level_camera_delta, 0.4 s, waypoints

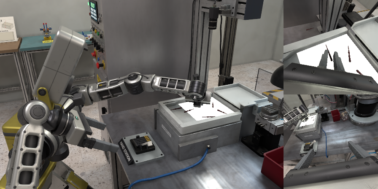R -109 408 591, 76 56 33, 40 0 -92, 110. L 267 565 1090, 23 67 70, 95 0 -31, 18. Base. Camera 701, -1 43 90, 100 2 0

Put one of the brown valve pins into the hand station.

L500497500500500500482 B500500500
